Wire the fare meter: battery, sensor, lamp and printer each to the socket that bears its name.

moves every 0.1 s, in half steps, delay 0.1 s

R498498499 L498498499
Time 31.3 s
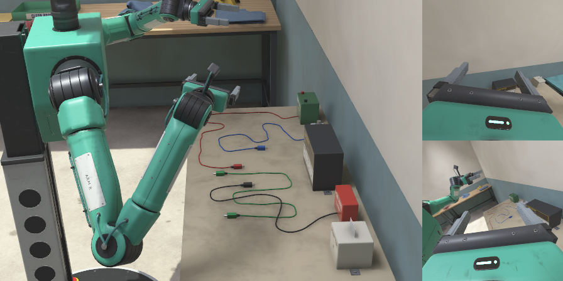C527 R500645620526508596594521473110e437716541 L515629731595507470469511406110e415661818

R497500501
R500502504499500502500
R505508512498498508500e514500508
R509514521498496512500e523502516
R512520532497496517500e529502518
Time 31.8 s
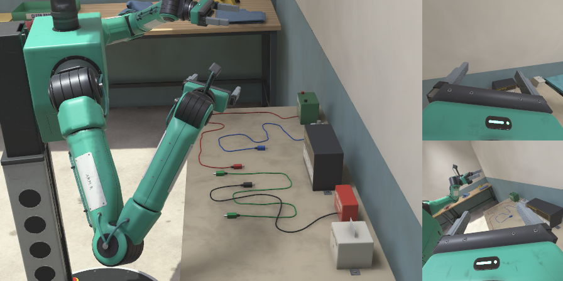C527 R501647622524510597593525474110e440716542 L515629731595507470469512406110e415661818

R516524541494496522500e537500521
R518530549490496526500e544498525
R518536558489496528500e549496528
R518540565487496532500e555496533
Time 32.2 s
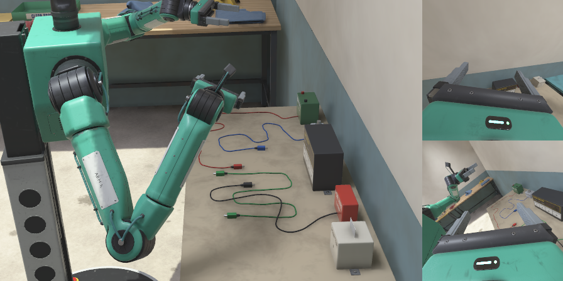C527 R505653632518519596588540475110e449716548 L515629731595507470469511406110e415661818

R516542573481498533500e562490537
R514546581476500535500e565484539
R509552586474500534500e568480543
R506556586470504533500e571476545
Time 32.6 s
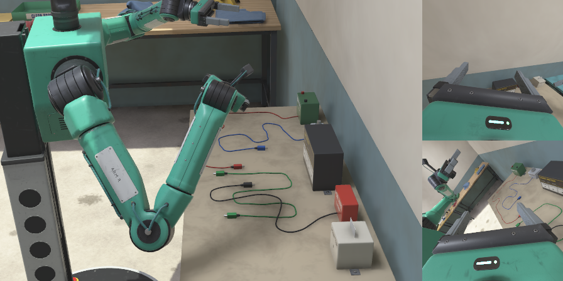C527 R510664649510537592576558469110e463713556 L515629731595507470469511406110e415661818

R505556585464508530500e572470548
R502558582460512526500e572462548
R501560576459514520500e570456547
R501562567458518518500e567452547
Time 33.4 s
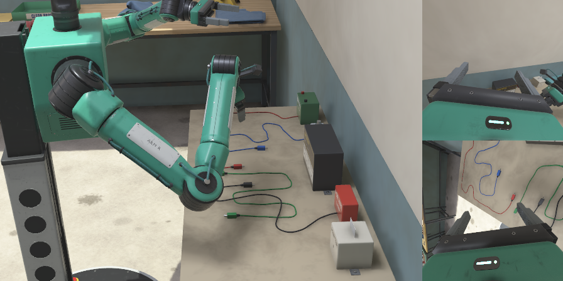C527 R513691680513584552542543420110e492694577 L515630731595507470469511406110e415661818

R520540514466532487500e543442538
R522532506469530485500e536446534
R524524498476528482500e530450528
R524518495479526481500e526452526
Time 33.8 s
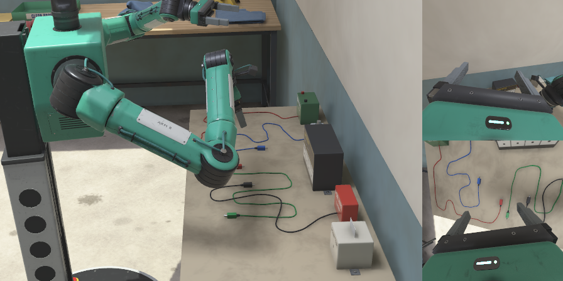C527 R518699683530592525524517405110e500682585 L515629731595507470469511406110e414660818

R523512492483522481500e521458523
R521506491487518483500e515468518
R517504491490516485500e512472516
R513500494494510487500e508480509
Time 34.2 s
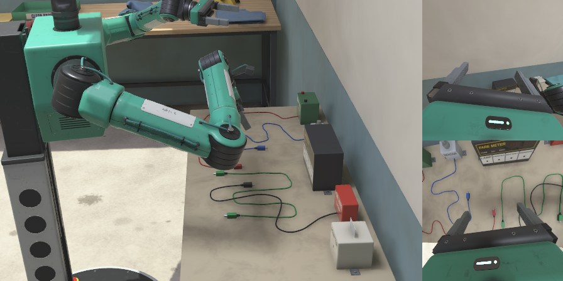C527 R523702682545589507509503400110e504674589 L515630731595507470469511406110e414660818

R508500493495506493500e506488506
Re502494504
hold
hold
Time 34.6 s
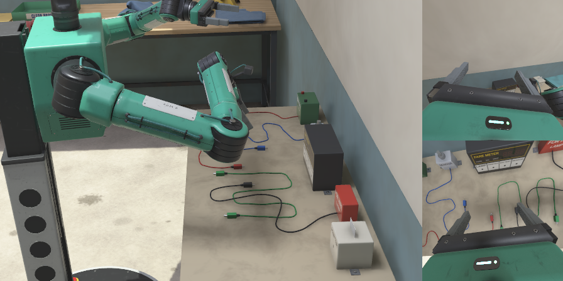C527 R525702681550587502505500400110e504672590 L515629731595507470469511406110e415660818

hold
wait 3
R496496495
hold
hold
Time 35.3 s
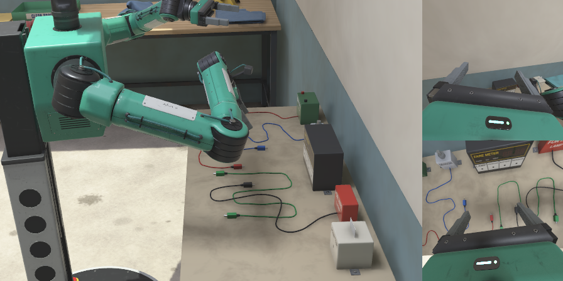C527 R524702681550587502505500400110e504672590 L515630731595507470469511406110e414660818

R493516501500500500490e503492499
R486536504502500501472e503490499
R483556506501500503500e498508503
R479570509500500504473
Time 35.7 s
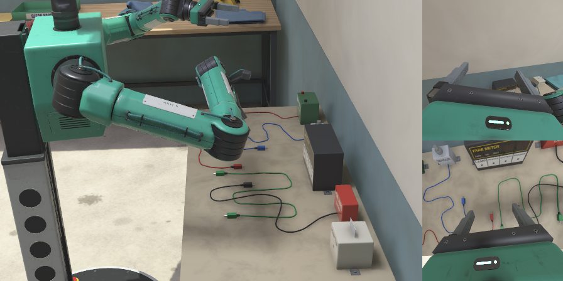C527 R522710682549587502505500400082e504672590 L515630731595507470469511406110e414660818

R475578511
R473580512501500503481
R473580510502500505500
R478574511502500505490
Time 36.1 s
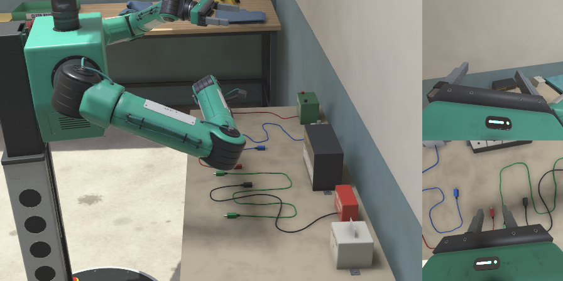C527 R517728685546589502505500400043e501681592 L515630731595507470469511406110e415661818

R483560509
R487542506
R492522502
R497504501
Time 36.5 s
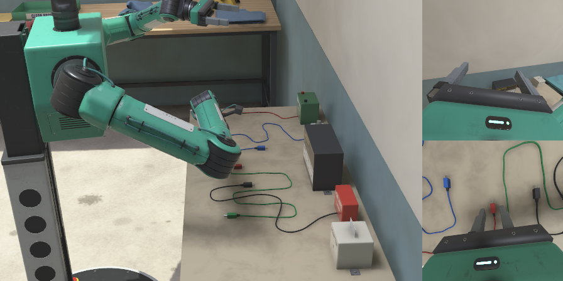C527 R515738687545589502505500400033e499687594 L515630731595507470469511406110e415661818

hold
hold
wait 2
R501512498
R502526497499500502496
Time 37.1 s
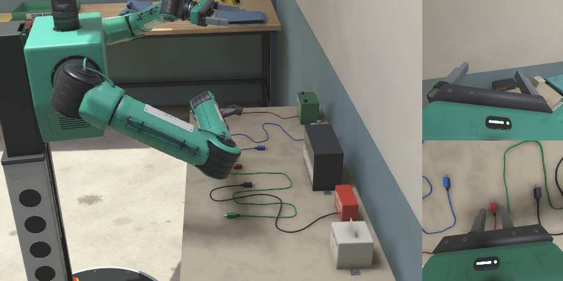C527 R515739687545589503505500400033e498687594 L515629731595507470469511406110e415661818

R502534497499502502500
R503536499500502500496
R501528498
R502520497
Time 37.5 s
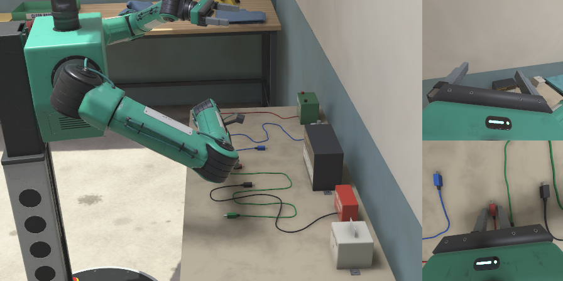C527 R516747687544590502504500400025e497690594 L515630731595507470469511406110e415661818

hold
R498500499
R498500499500500500475
hold
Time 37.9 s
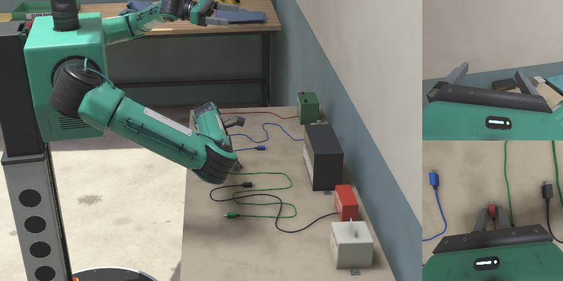C527 R516748687544590501504500400013e496691594 L515629731595507470469511406110e415661818

hold
hold
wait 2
R501480498e507486499
R506458494
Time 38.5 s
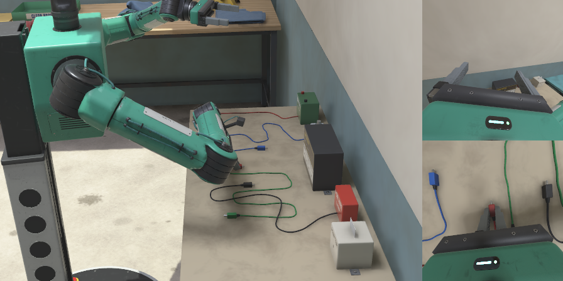C527 R516747687544590502504500400013e497690594 L515630731595507470469511406110e415661818

R522440481500502500500
R542438466
R560454456500502500500
R573478447
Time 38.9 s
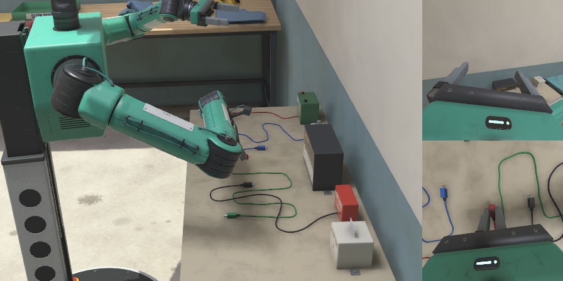C527 R525735681544590501503500400013e500683588 L515629731595507470469511406110e415660818

R582496445500502500500
R580506449
R577512457501502498500
R578516464
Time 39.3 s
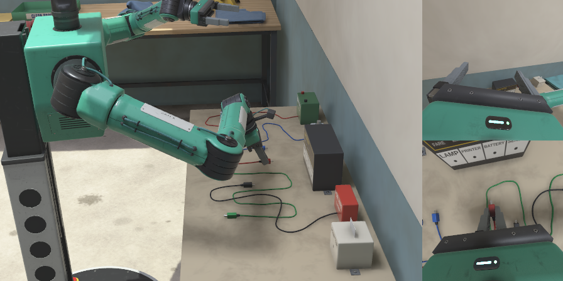C527 R543736670544590500502500400013e500679579 L515629731595507470469511406110e414660818

R565518475
R548516484
R523508492500500500500
hold
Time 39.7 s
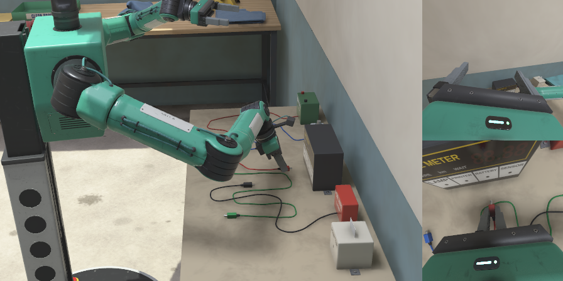C527 R554740666544590500501500400013e500679579 L515630731595507470469511406110e414660818

hold
hold
R499498497
R508498498e505492507
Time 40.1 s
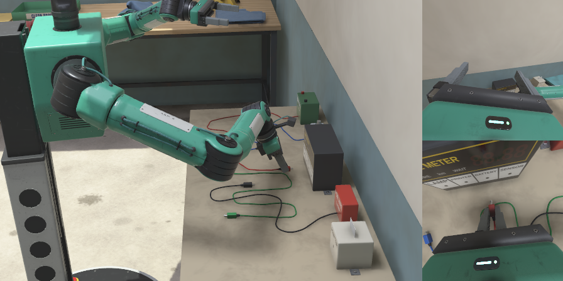C527 R554739666544590500501500400013e500679579 L515629731595507470469511406110e414660818

R522498498500502500500
R531498499
R537498500
R535496499501500498500
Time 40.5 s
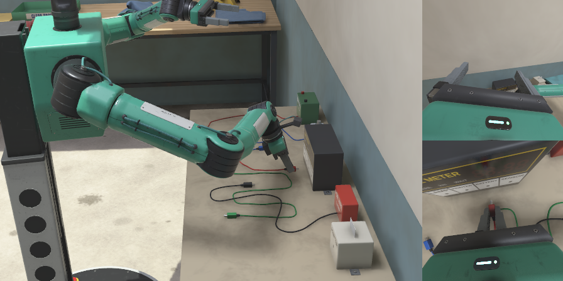C527 R561740666544590500500500400013e501678582 L515630731595507470469511406110e414660818

R529496498
R524498498
R520498497
R514498499
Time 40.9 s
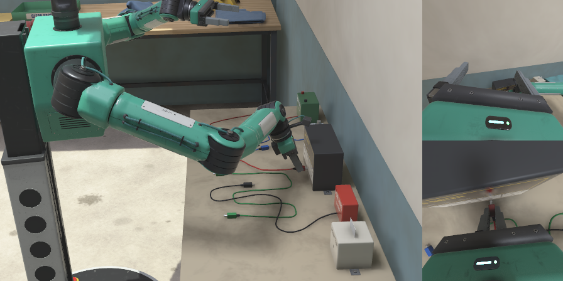C527 R567739666544590500500500400013e502677584 L515630731595507470469511406110e414660818

R514498499
R517498498
R522498498
R523498497
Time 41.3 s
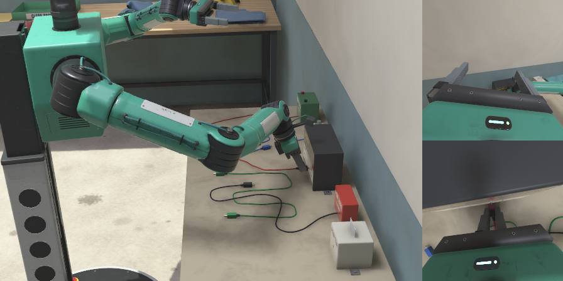C527 R568739666543590500500500400013e502677586 L514629731595507470469512406110e414660818

hold
hold
hold
R505498498
R497498498
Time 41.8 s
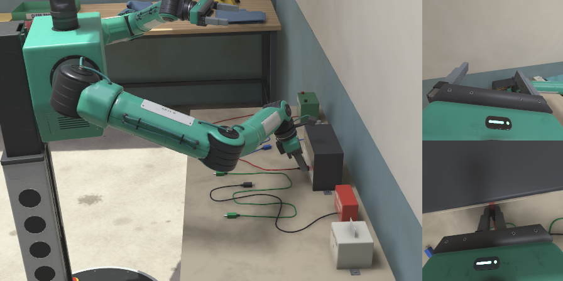C527 R569739666543590500500500400013e502677586 L515629731595507470469511406110e414660818

hold
R497498498
hold
hold
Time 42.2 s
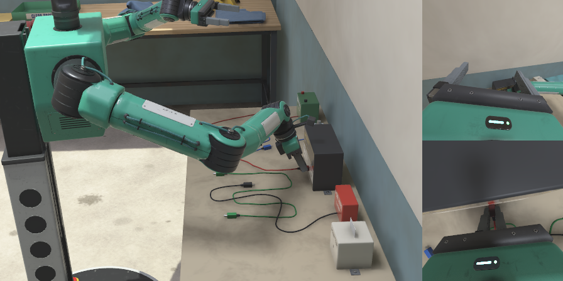C527 R569739666544590500500500400013e502677585 L515630731595507470469511406110e414660818

hold
hold
R496498500
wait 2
R494498499500500500517
hold
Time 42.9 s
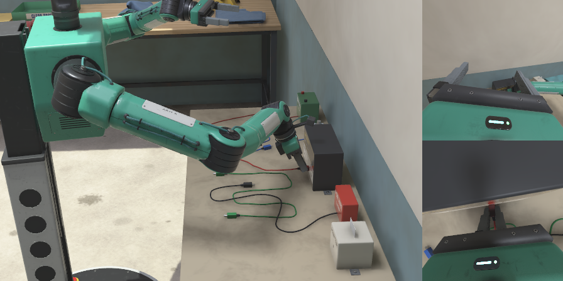C527 R569740666545589500500500400025e502677585 L515630731595507470469511406110e414660818

hold
hold
hold
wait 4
R501498498
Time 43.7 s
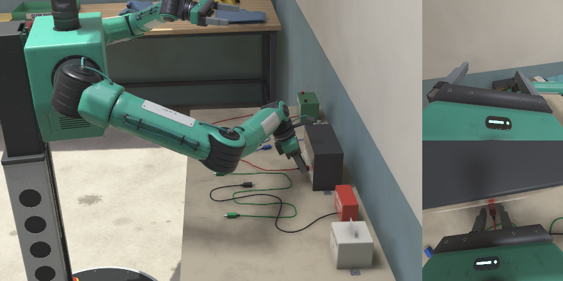C527 R569739666545589500500500400030e502677585 L515630731595507470469511406110e414660818

hold
hold
hold
R487476502
R473452508
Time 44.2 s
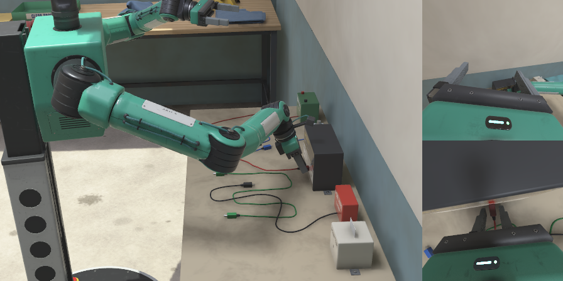C527 R569739666545590500500500400030e502676585 L515630731595507470469511406110e414660818

R457440526500498500500
R446442547500496500500
R440460569500496500500
R441480584500494500503
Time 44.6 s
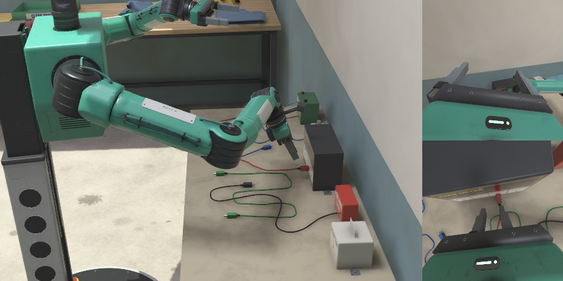C527 R559727675545589501502500400030e504673589 L515629731595507470469511406110e414660818

R444496590499494497500
R446504591499494497500e501506579
R449510590501494498500e499504580
R450516591501494498500e492510583
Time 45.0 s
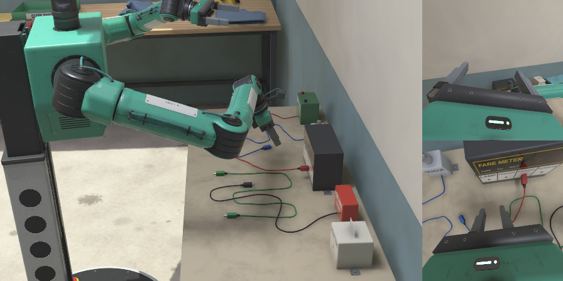C527 R547727695546589502507499400033e504674605 L515630731595507470469511406110e415661818

R456526590500494500500
R464536583500494500500
R477540565503496499500
R490536542503498499500
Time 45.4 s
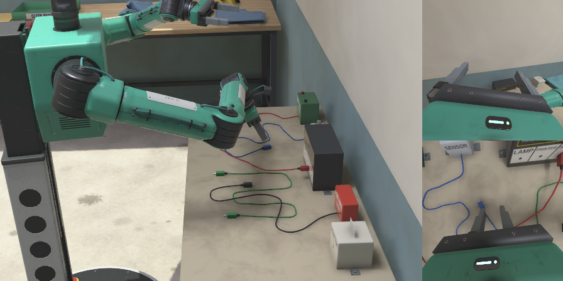C527 R538734715546589504511499401033e500679622 L515630731595507470469511406110e415661818

R496520519
hold
R499498497
hold
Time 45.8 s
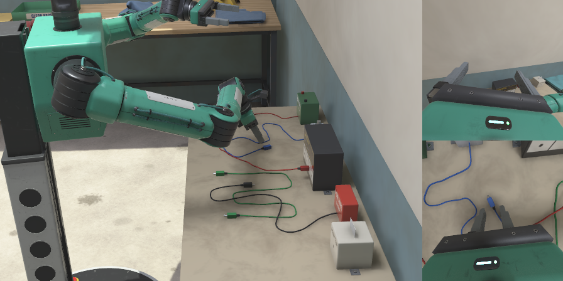C527 R538738719546589505511500401033e499680625 L515630731595507470469511406110e415661818

R500500500500498500500
R507502499500490500500
R514506499501482498500
R520514502501474498500
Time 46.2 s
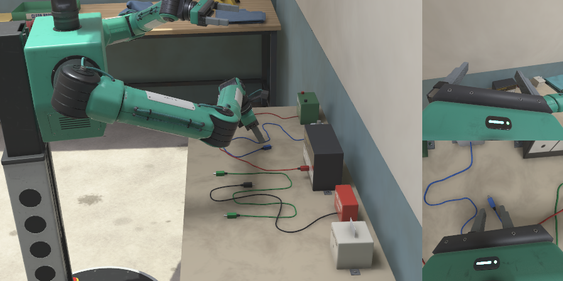C527 R539739719546589507517500401033e499680624 L515630731595507470469511406110e415661818

R519522504500470500496
R512526502500474500500
R504528500502478501496
R500526500
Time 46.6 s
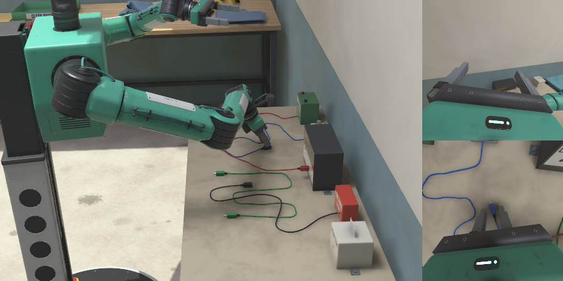C527 R543744720544589517536500407025e499681621 L515630731595507470469511406110e415661818

R500520500
R500508500501500498500
hold
hold
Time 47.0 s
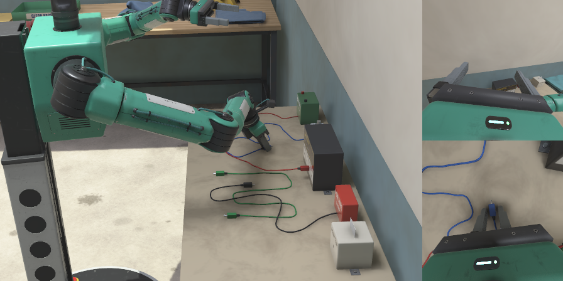C527 R543748721543588518539500408026e499682622 L515629731595507470469511406110e415661818

R498502499500500500474
hold
hold
hold
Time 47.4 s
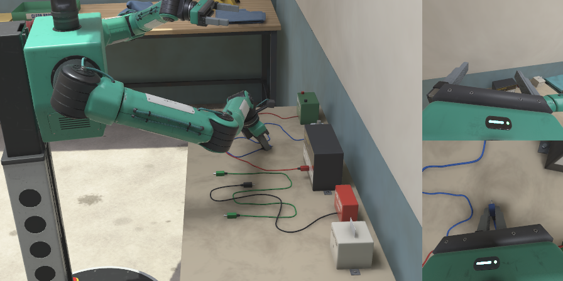C527 R543748720543588518539500408013e499682622 L515629731595507470469511406110e415661818

L498498499
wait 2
R499478497
R499454490502504501500
R502432469500510500500
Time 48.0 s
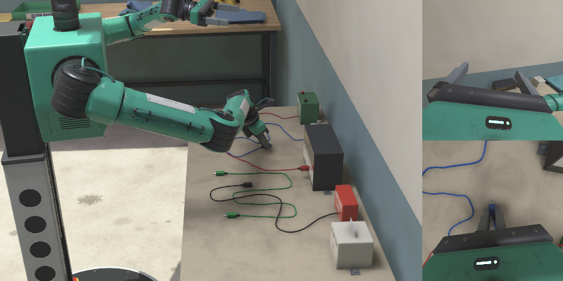C527 R544743720543588518538500408013e500680620 L515630731595507470469511406110e415661818

R500428443500514500500
R502444419500516500500
R502470402499516502500
R502488395500516500500
